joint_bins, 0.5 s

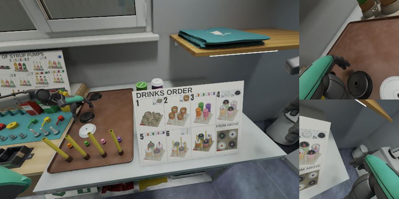R joints 76 77 -48 136 64 -102 76, 426 -284 235, 0 0 -100, 89 -46 0, 96, tips 15 -12 123, 21 106 124, 4 106 125, -13 107 122, -28 104 102. L joints 67 99 -77 98 101 -34 -14, 456 514 53, 1 0 -100, -99 15 -1, 90, tips 15 6 125, 23 -99 125, 7 -100 125, -10 -40 66, -21 -39 59. Torso joints 224. Base. Camera 151 24 484, 73 23 -64, 27 -96 -4

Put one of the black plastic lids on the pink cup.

128 128 128 128 128 128 128 255 128 128 128 128 128 128 128 128 128 128 128 128 128 128 128 120 120 120 121 128 144 125 240 128 128 128 128 128 128 128 128 128 128 128 128 128 128 128 128 128 128 128
